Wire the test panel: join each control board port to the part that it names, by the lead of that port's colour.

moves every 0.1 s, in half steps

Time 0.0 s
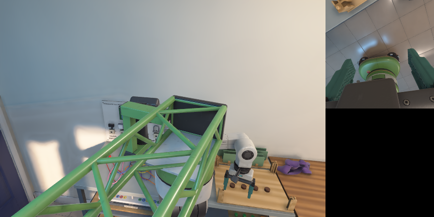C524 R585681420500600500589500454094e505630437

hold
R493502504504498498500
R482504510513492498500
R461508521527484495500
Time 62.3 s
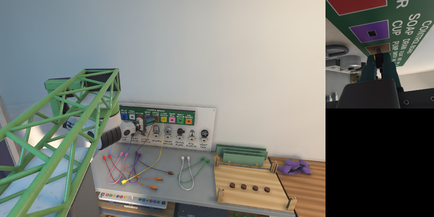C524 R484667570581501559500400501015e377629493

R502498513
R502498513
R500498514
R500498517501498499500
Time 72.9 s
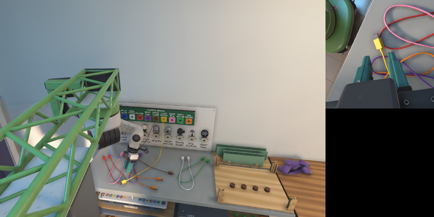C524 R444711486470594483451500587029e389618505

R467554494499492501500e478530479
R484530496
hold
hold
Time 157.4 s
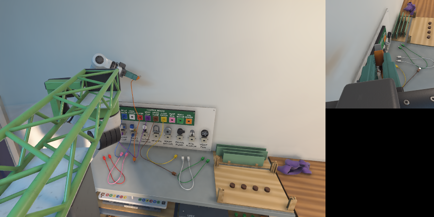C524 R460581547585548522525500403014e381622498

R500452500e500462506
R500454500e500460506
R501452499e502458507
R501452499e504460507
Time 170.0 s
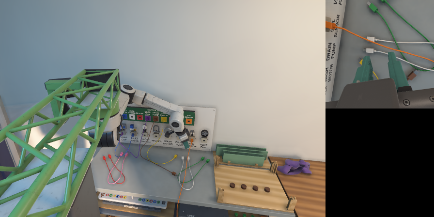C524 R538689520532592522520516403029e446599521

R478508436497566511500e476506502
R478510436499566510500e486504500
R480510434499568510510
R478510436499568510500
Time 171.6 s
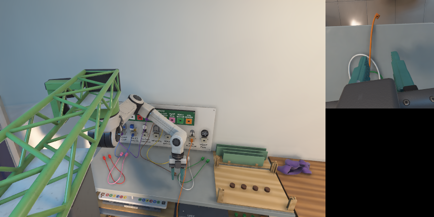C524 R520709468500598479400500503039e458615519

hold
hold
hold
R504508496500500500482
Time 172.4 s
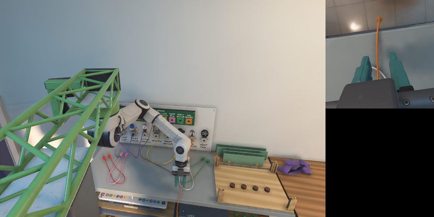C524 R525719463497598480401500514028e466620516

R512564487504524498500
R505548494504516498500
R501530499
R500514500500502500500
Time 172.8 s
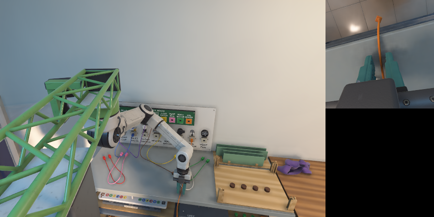C524 R526729462495598482403500524021e472627513

hold
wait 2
R501500501
R501504501
R500506500
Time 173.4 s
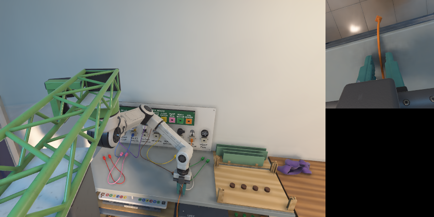C524 R526729462495598482403500524021e472628513

R499506499
hold
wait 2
R500500500500500500478
hold
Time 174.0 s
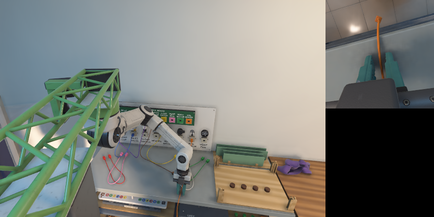C524 R526730462495598482403500524021e472629513

hold
hold
hold
hold
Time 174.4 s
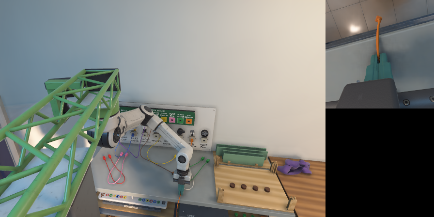C524 R526730462495598482403500524003e472629513

hold
hold
R499486501
R499470504500498500500
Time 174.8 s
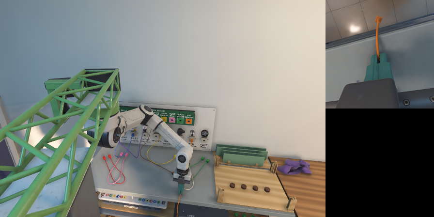C524 R526728462495598482403500524003e471628513

R497446509500494500500e488460513
R499426510497492500500e482446516
R498412514497492500500
R495408517499490501500
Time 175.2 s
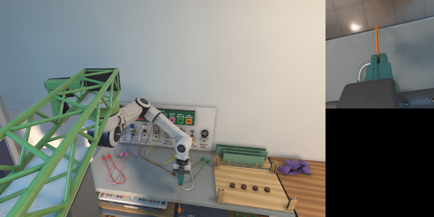C524 R525712465496598481402500519003e467618516

R491408521499490501500e464442515
R487410526499490501500e459438514
R480414530497482500500
R471422536499474501500
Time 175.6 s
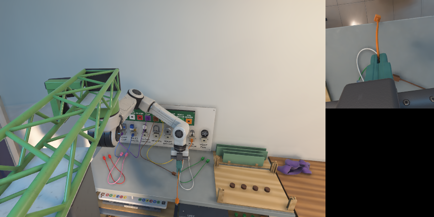C524 R522694471498598480400500507003e458606519

R457440545500466500500e420450509
R441464551500462500500e407458505
R429488554500462500500e397478502
R428508553500462500500e398492497
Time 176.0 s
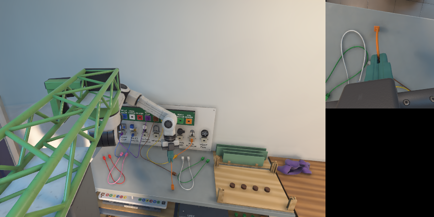C524 R509688482504598480402500480003e439597521

R432528549500464500500e409504494
R438544546500464500500e419516492
R443558543500470500500e435530491
R449564542500476500500e446534490
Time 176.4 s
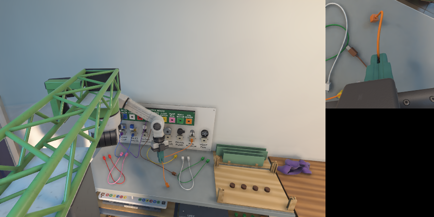C524 R496698491509598481410500457003e421601519

R455568542500486500500e459538491
R462570546
R467572546
R470572546
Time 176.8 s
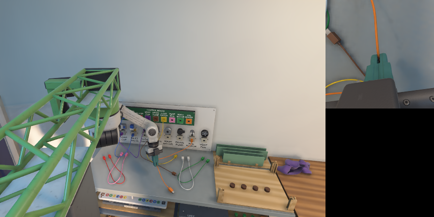C524 R488713501510598481411500453003e413610517

R473566543e487542493
R476560537
R482544527
R491528519
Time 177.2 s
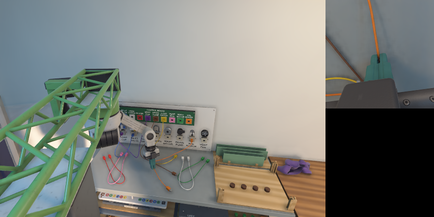C524 R484723508510598481411500454003e410619516

R496512510
hold
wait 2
R500500500500500500527
hold
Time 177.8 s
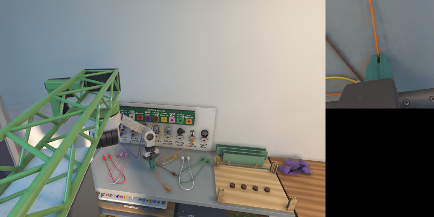C524 R483725509510598482411500454003e410620515

hold
hold
hold
hold
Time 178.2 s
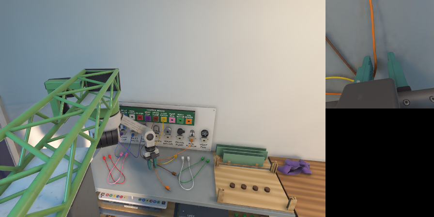C524 R483725509510598482411500454030e410620515

hold
hold
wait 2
R500482497
R503460491
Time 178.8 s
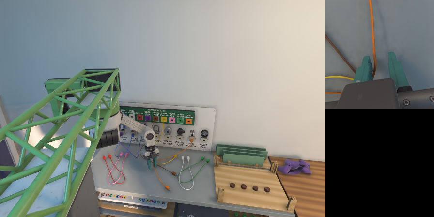C524 R483723509510598482411500454030e410620515

R513436468e503454506
R527424443496500499500e512446508
R543436414489500497500e526466511
R552462395483502495500e537502510
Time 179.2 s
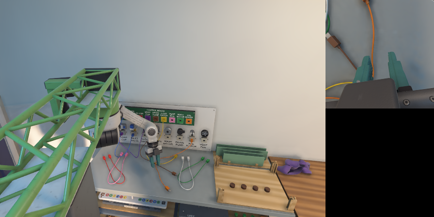C524 R490710495511597477411499454030e412610517

R555490392484506493500
R551508408488506492500
R536524438493504493500
R520526467
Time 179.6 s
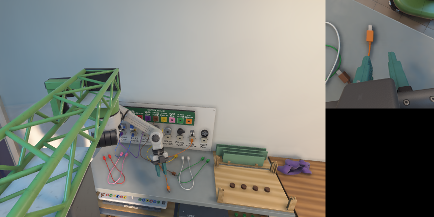C524 R499712478515594470410500457030e420618518

R507518487
hold
hold
hold
R507504496493502499500
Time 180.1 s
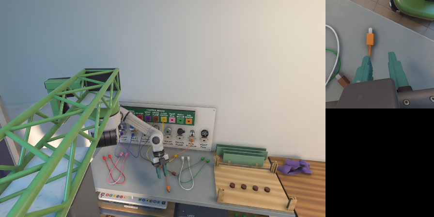C524 R500714477515594470410500457030e422620518

R514510488487506496500e503524497
R521520481481510493500
R525528479476514491500
R526532478469516490500
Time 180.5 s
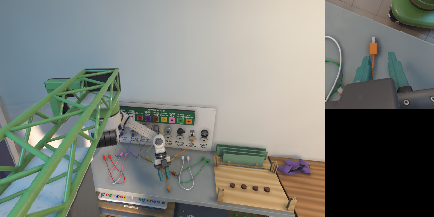C524 R504718474516589456407499463030e422629517

R525534479466516487500
R519538482466516487500
R514538488467516488500
R510530493480510492500
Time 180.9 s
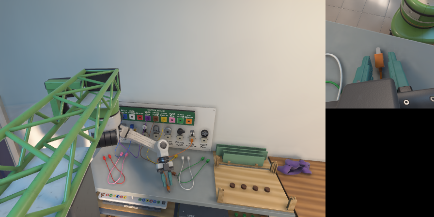C524 R508725471516573434403499475030e423648510

R504520496493504496470e511520491
R500510500
hold
hold
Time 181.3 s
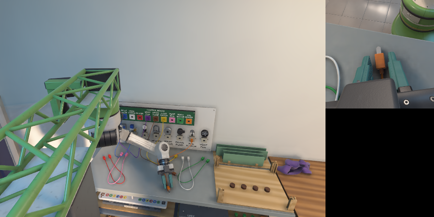C524 R508728470516571431403500477026e424651509

hold
hold
hold
hold
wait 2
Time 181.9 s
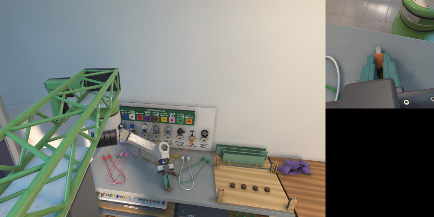C524 R508728470516571431403500477014e424651509

R500486500500492500500
R501472499500480500500
R500448500500462500500
R503430503500448500500e422462495
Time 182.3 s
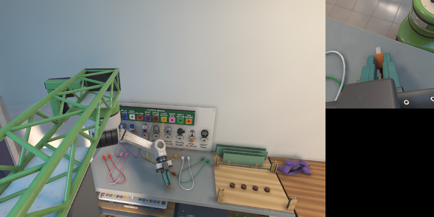C524 R508720470530571436409500458014e417649508

R506420505500442500500e421450497
R509420511500440500500e433446498
R515426519500440500500e449442501
R521432528500442500500e471432511
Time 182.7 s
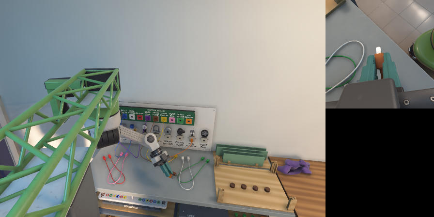C524 R511704474554572455436500423014e403637508

R523442530500446500500e491426519
R523450530497452500500e508422524
R523454528494458500500e516426524
R521456528493460499500
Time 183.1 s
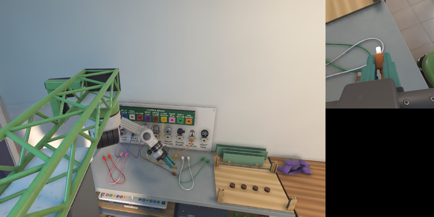C524 R516694480566571474465498406014e403621513

R521456528484458499500
R522454532476454496500
R525456540472450495500
R527458545470448497500
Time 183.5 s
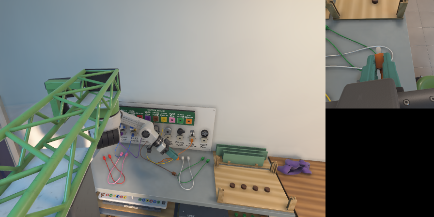C524 R521684487574566487498482402015e402617512

R528462552469446498500
R528466557469444495500
R530470561469444495500
R530470561467444494500
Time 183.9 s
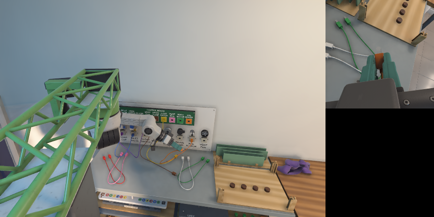C524 R527677500578562502534460415015e399630509

R531468563466446487500e509568481
R533468564467450477500e506576473
R532470566468454464500e502592458
R530474567468458453500
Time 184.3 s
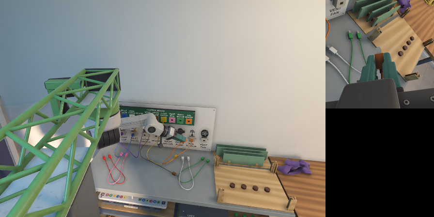C524 R534671513586548518549433444015e401646503

R526480571469460449500
R522486576469460449500
R519490576469460449500
R519494576469460449500
